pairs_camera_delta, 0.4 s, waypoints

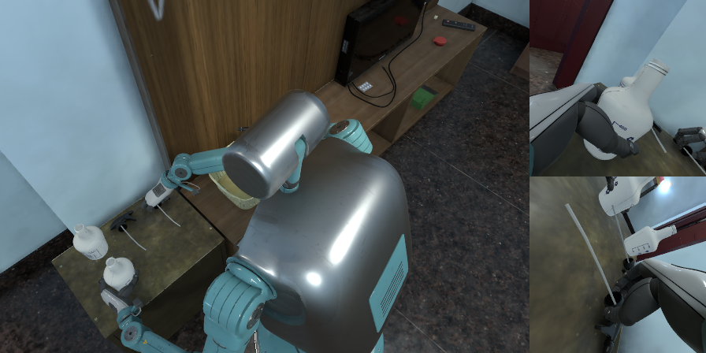R -389 101 1394, -27 35 90, -75 50 -42, 27, tips 15 25 124, 21 66 125, 4 67 125. L -445 302 1217, 6 -64 77, 100 6 -3, 67, tips 16 -5 125, 21 -86 125, 4 -86 125. Base. Camera 1225, 1 -57 -82

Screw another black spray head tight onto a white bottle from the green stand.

R: position x=+3 y=-15 z=-32 rotation rx=+2.6 ry=-2.9 rz=+1.7 grip=-15 thumb thumb_x=+2 thumb_y=+19 thumb_z=-5 index index_x=+0 index_y=-13 index_z=-4 middle middle_x=+0 middle_y=-6 middle_z=-2 | L: position x=+2 y=-18 z=-25 rotation rx=-0.6 ry=+1.0 rz=+4.3 grip=-15 thumb thumb_x=+0 thumb_y=-16 thumb_z=+1 index index_x=-1 index_y=+12 index_z=-1 middle middle_x=+0 middle_y=+5 middle_z=-1 | base forward=+0 left=+0 turn_left=+0.0
